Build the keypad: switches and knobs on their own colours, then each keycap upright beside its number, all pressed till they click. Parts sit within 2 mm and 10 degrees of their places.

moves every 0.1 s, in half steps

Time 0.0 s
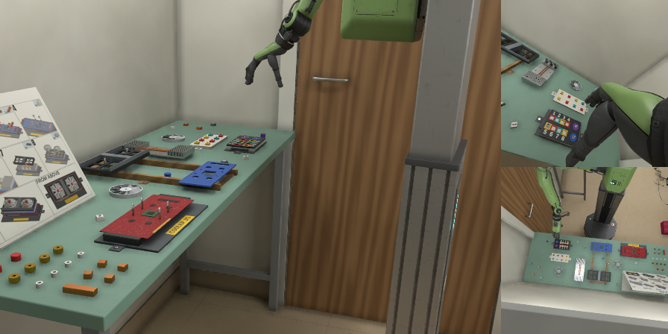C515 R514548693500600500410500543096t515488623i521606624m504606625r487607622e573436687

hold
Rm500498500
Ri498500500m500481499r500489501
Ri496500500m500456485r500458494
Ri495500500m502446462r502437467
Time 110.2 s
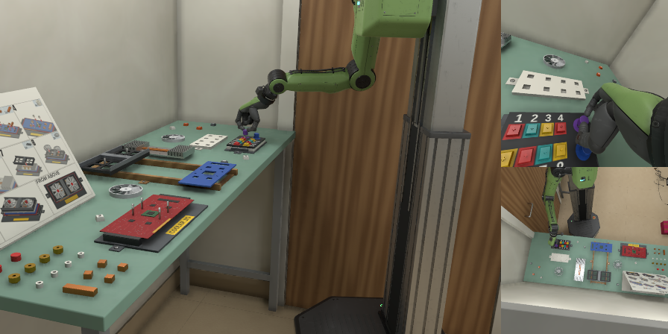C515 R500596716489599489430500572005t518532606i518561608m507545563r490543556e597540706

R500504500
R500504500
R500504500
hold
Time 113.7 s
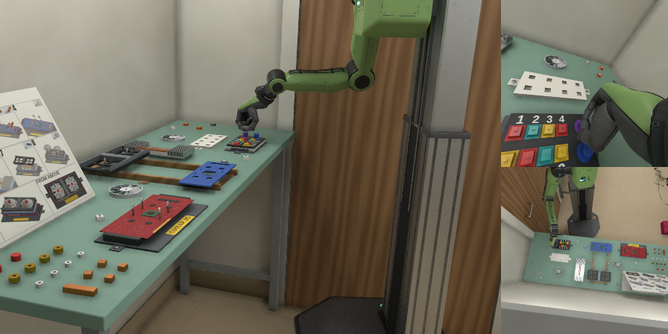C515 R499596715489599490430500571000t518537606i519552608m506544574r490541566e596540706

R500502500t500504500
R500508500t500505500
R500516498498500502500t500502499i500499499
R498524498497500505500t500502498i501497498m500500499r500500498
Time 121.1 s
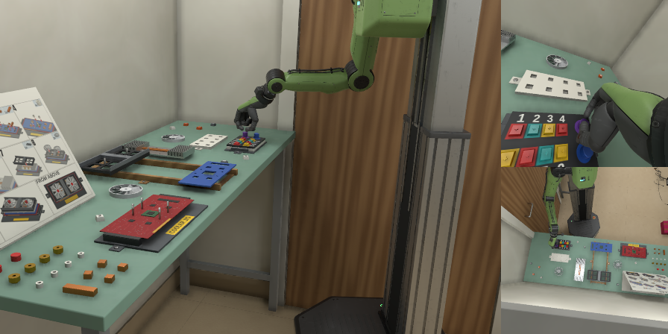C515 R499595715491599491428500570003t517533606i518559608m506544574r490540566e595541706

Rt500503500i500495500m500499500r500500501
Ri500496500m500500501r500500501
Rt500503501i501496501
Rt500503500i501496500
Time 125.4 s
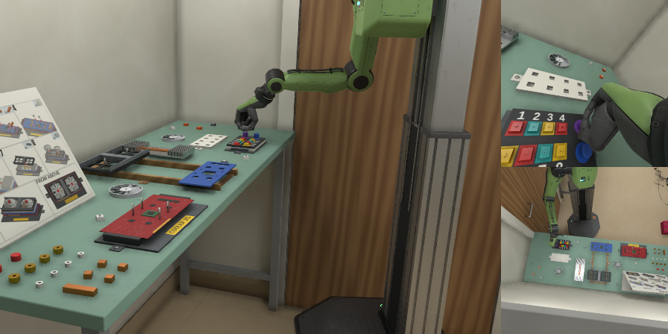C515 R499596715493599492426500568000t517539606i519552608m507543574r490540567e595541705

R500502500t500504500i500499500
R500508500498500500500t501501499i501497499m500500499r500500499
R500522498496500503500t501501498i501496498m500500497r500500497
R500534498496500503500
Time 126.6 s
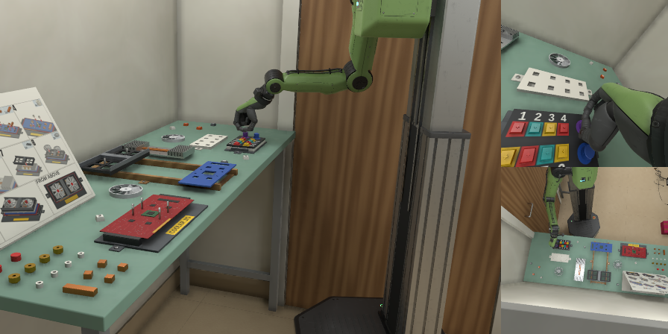C515 R498596715493599492426500568000t517540605i520551607m507543567r490540559e595541705

R507462507504500499500t501488502i498515501m500500506r500500507
R507454507506502501500t500488501i498514500m500500506
R503458506
R501468504504502499500i499503500
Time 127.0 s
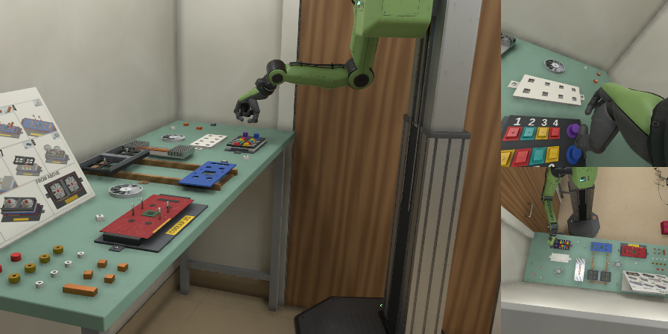C515 R500588717493600495427498568011t517528606i518566607m507543574r490540566e596539709

R501480504
R500492500
hold
hold
hold
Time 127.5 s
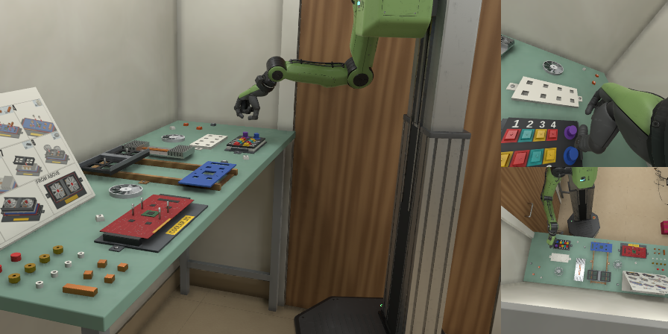C515 R500585717493600497427498569012t517527606i517567608m507543574r490540566e595539709

Rt513506502i500508503m499500506r500500501
Rt536523500i500534510m498511531r500499516
Rt546541489i503558502m497554550r497525548
Rt534553475i507558489m498597527r493577546
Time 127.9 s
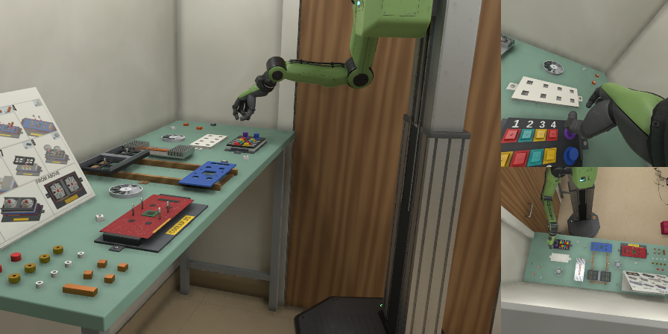C515 R500585717494600497427498569013t544541609i517590617m505548598r490538578e595539709

Rt506554467i508536483m500594492r493597515
Rt489538475i506513490r496576481
Rt489518488i503508493m501511492r500525487
Rt494502499i498495505m500493506r500504496
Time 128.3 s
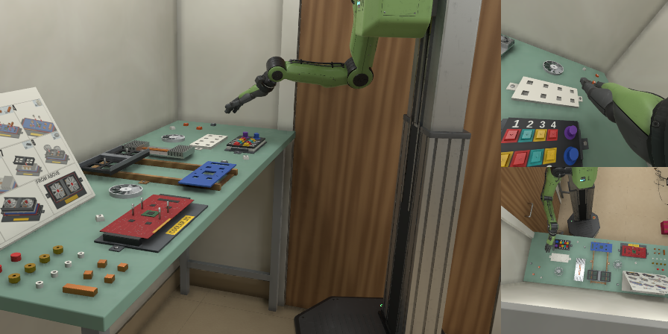C515 R500585717494600497427498569028t561601575i525638602m504650606r483639604e595539709

Rt497486510i492464524m499453520r501476514
Rt490471514i491431528m500412500r503433512
Rt479460509i495423514m502414466r506409478
Rt469458497i499450502m503449453r506432452
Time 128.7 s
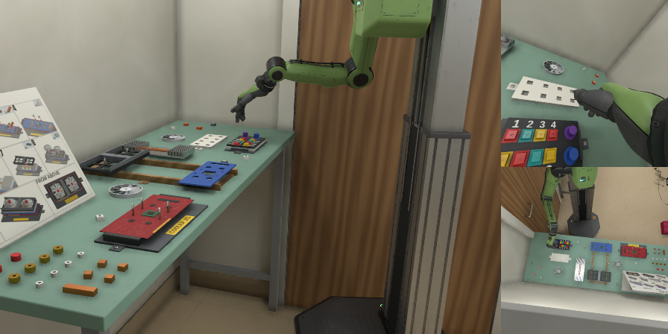C515 R500585717494600497427498569000t546576588i516574629m504559608r487567613e595539709

Rt477472493r503473456
Rt486484495i500496499
Rt495495498i501493498m500499494r500499493
R500500500500498500500t499498499i501494498r500500496
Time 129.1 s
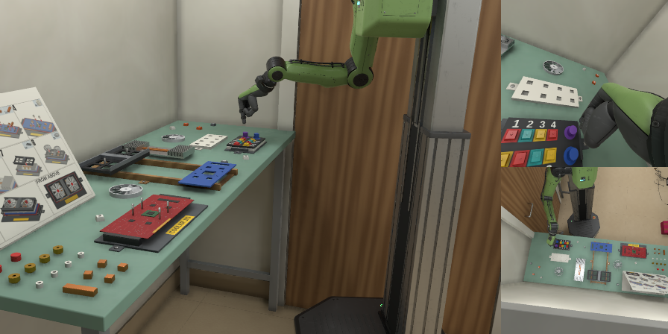C515 R500585717494600497427498569000t523546581i517552626m506544577r490539569e595539709

R502504498500494502500t498498499
R502508498503490504500t498498499i500499500
R502512498505482507500i500499500
R503514495506478509500i500499500
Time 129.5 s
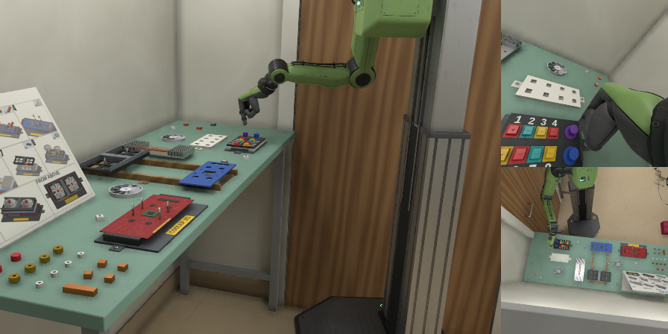C515 R500587717491600498422494562000t521544580i517548625m506544575r490540566e598538710

R507516493506476511500
R507516493506476511500
R505518495505482507500i500501500
R503516495503488506500
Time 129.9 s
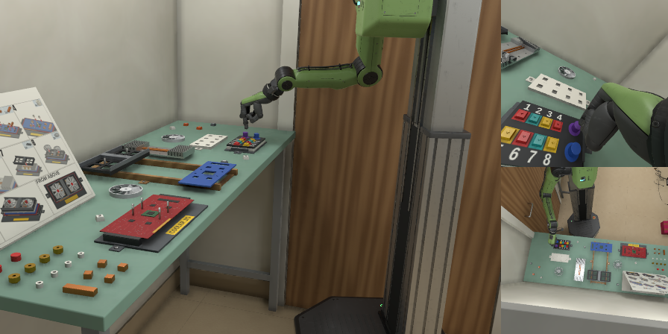C515 R501590716485599500414486549000t521544580i517547624m506544575r490540566e603537711

R501512496
R502512500i500502501
R502512500498500500500i500502501
R500512500
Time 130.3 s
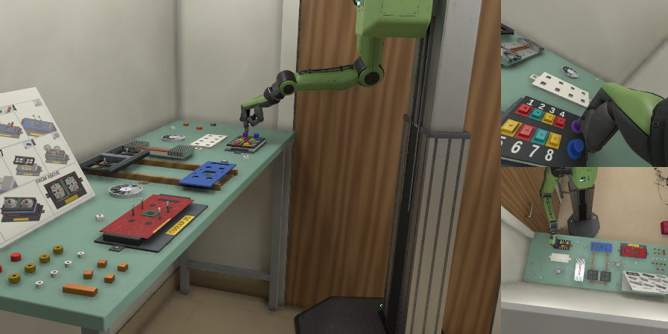C515 R501593715482598500413484546000t521544580i518546624m506544575r490540566e604537710

R500516500i499502501
R500520500
R500524502498500498500i499503501
R500526502
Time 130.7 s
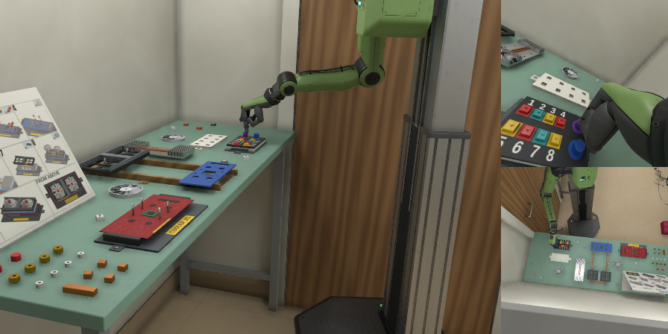C515 R501593715481598500413483546000t521544580i518545624m506544575r490540566e604537710

hold
Ri499505502
hold
R502526502i499506502
R502524502i499505502
R500516502i499506502
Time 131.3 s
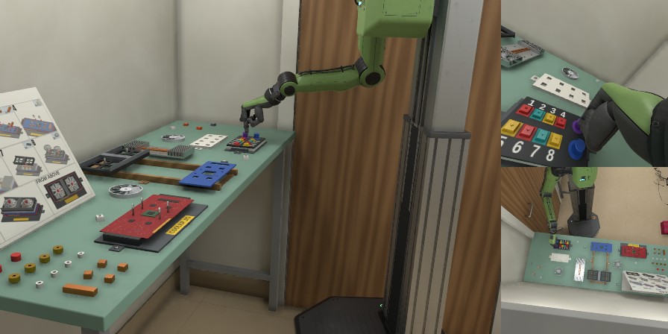C515 R501593715480598499413483545000t521544580i518546624m506544575r490540566e604537710

R500506502501502496500i499507502
R500498502
R500494502i499506502
R499494504503494504500
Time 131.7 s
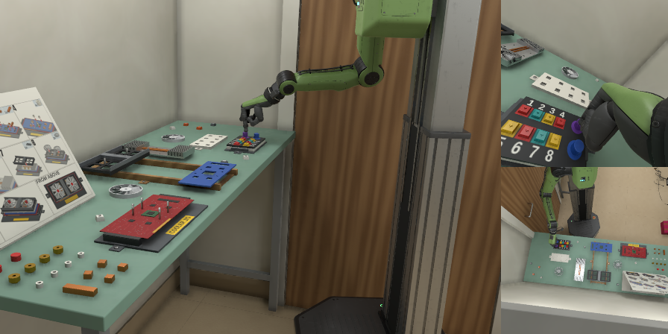C515 R501592715482598500413484546000t521544580i517550625m506544575r490540566e604537711

R497496505504488509500i500499500
R499500504502486514500
R496500503502486514500i501497499
hold
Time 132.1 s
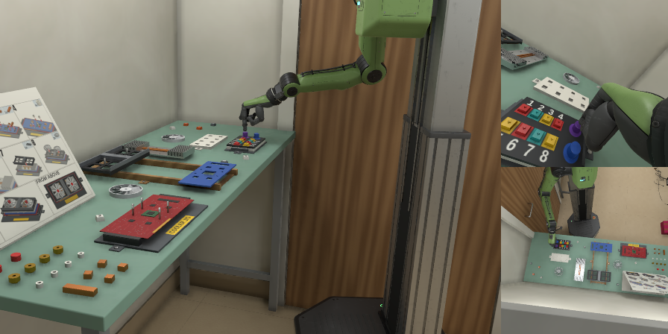C515 R500592716475597500411477538000t521544580i517549625m506544575r490540566e607535713

Ri500499500
hold
hold
R502504500500498500500
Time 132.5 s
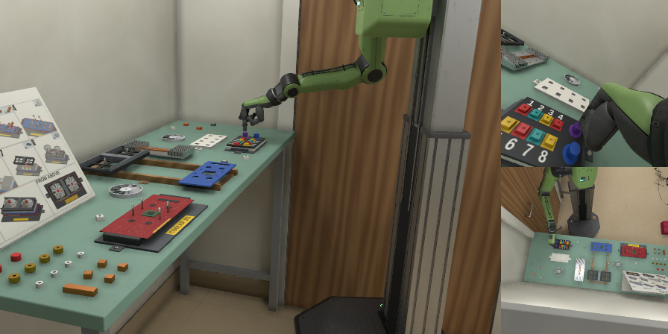C515 R500592716473596501410475536000t521544580i517548625m506544575r490540566e607535713

R502508500
R500510498
R498510498
R498514500
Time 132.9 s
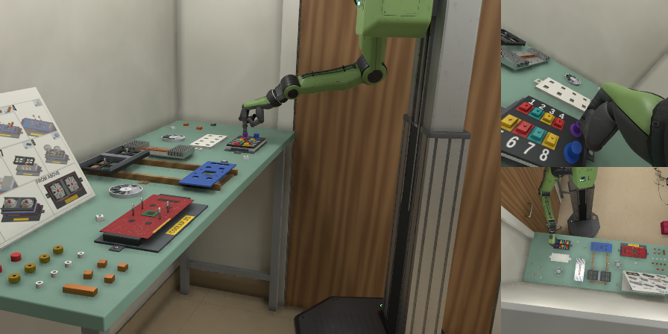C515 R500593716472596500410474535000t521544580i517548624m506544575r490540566e607535712

R500518500
R500522502
R500522502
R502526502
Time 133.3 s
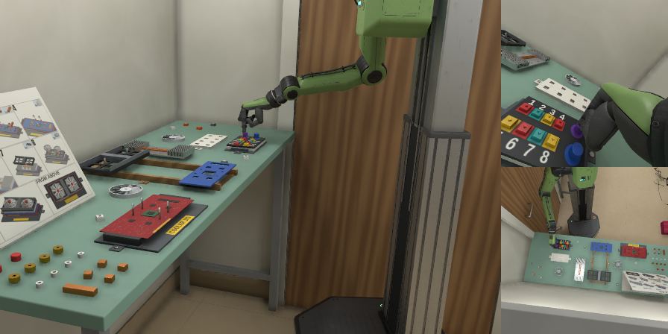C515 R499593716472596500410473535000t521544580i517548625m506544575r490540566e606536712

hold
R505526503497502496500
hold
hold
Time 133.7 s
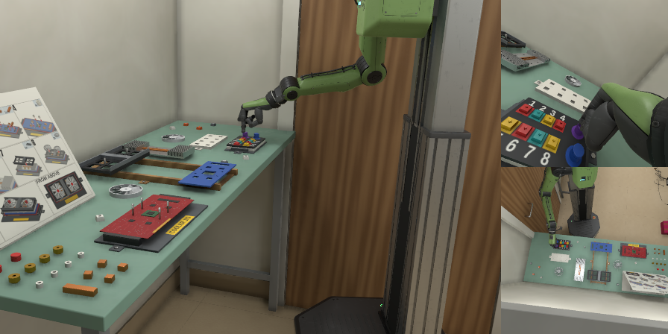C515 R499593716471596500410473535000t521544580i517549625m506544575r490540566e606536711

R507526503
hold
Ri500498499
R507524505
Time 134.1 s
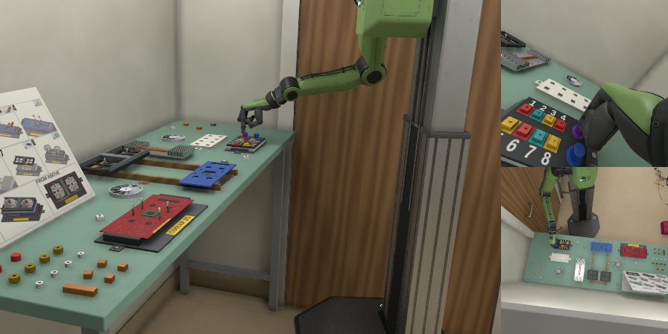C515 R499594715471596500410473535000t521544580i517549625m506544575r490540566e606536711

R509520506
R511514506i500501500
R511508506
R511508506
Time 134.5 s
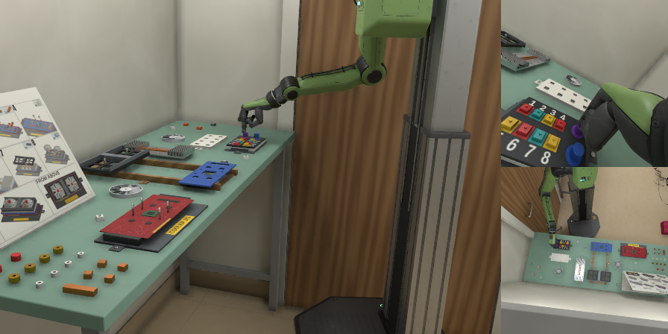C515 R499593716471596499410473535000t521544580i517548625m506544575r490540566e607536712

R511510506
R511514506
R511520506
R511522506
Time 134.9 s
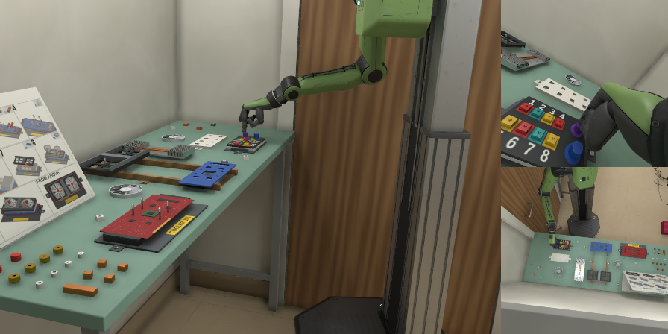C515 R500593716471596499410473535000t521544580i517550625m506544575r490540566e607535712

R511524506
R511526506i500498499
hold
R512526508
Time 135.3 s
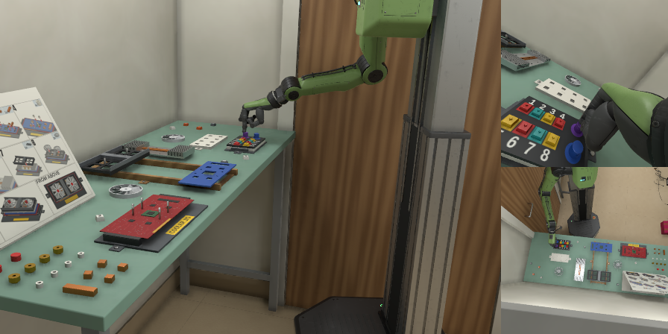C515 R500593716470596499410473535000t521544580i517550625m506544575r490540566e607535712

hold
Ri500497499
R511526506
hold
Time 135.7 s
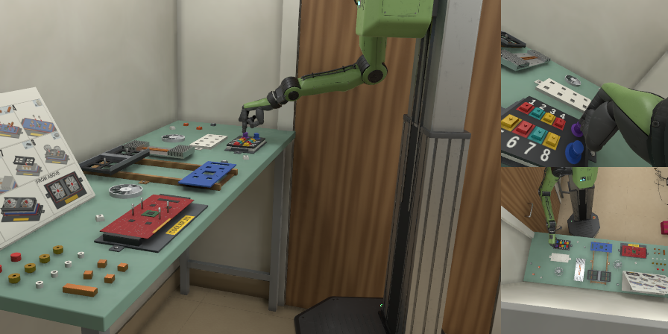C515 R500594716470596499410473535000t521544580i517550625m506544575r490540566e607535712

R511522506
R509514506
R507504505
R503492504503502495500
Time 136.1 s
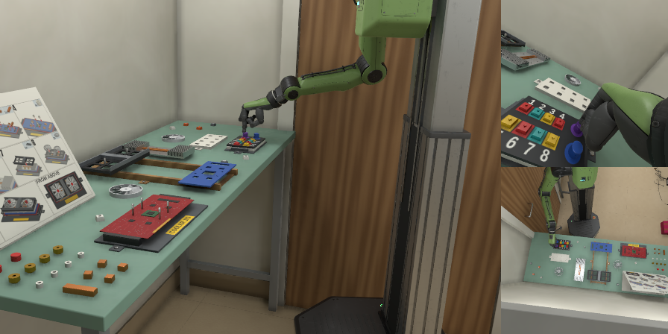C515 R500593716471596499410474535000t521544580i517550625m506544575r490540566e607535712

R500478502503502495500
R498472500499506496500i500499499
R496476499497512494500
R492480501496518489500
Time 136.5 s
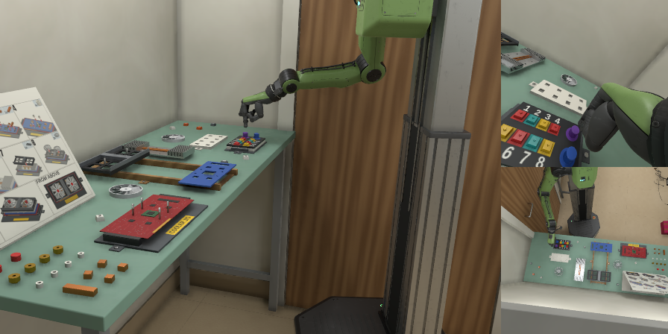C515 R500588717476597501412478542000t521543580i518545623m506544575r490540566e606535714

R492484503494524487500
R494484503494526487500i499504502
R498486500493526485500
R500484498493526485500i500502501
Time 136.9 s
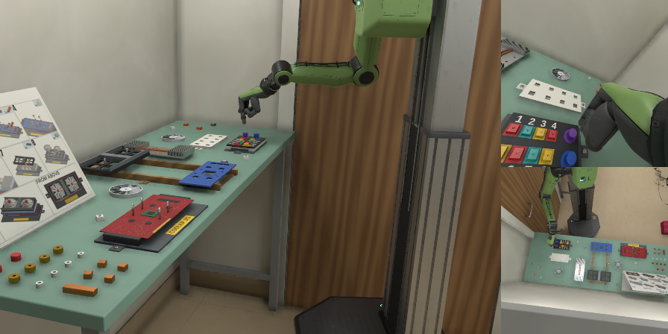C515 R499585717487599499420490559000t521544580i517548624m506544575r490540566e600537712

R502486498494524487500
R502490498494518491500
R502492498497512492500
hold
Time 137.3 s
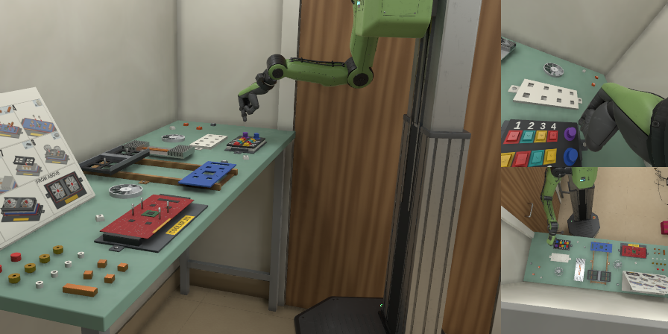C515 R499583716493600497427497569000t521544580i518548625m506544575r490540566e595538710

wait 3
R500500502
hold
R502502500
hold
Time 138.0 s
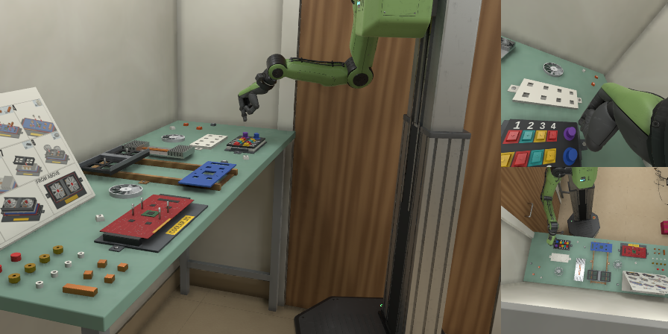C515 R500583716493600497427497568000t521544580i518548625m506544575r490540566e595538710

R500500498
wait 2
Rt500501504i499505502
Rt498497522i497521504
Rt496476540i497541503
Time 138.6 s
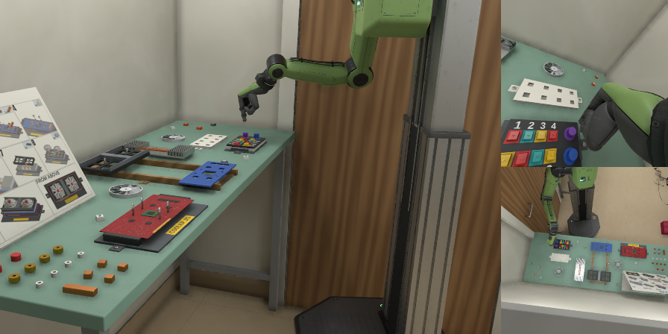C515 R500583716493600497427497568000t521544583i517551626m506544575r490540566e595539710

Rt495453537i499549498
Rt496450519i500537495
hold
Rt499486497
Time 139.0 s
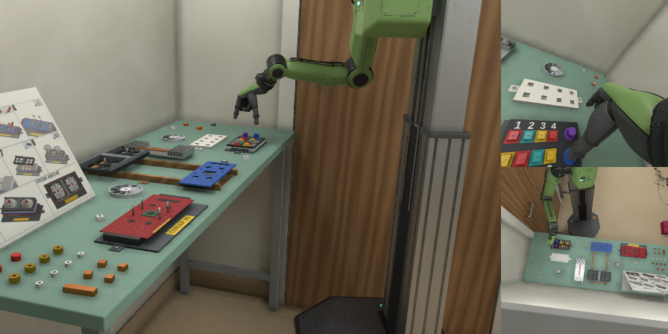C515 R500583716493600497427497568065t515493624i515602625m506544575r490540566e595539710

hold
hold
Rt500499500
hold
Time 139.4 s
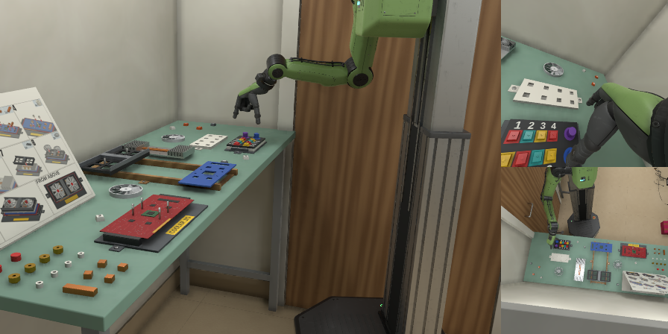C515 R500583716493600497427497568070t515488623i515603625m506544575r490540566e595539710

hold
hold
R498500498t500501500i500499500
R483502497498502500500t500509502i500491501
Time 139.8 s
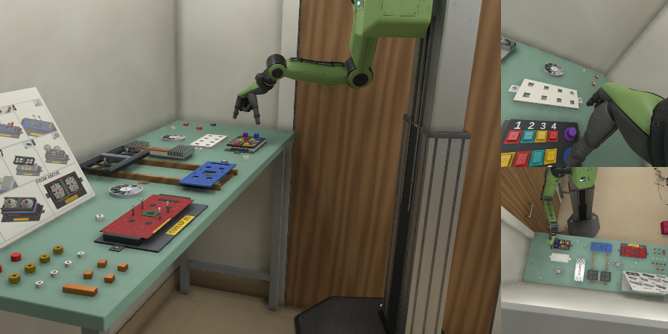C515 R499583716493600497427497568067t515489623i515600626m506544575r490540566e595539710

R466506494496504499500t500514501i500488500
R458512493494504499500t500514499
R460516495494504499500t500511494i500497497
R477510496t500510488i500492487
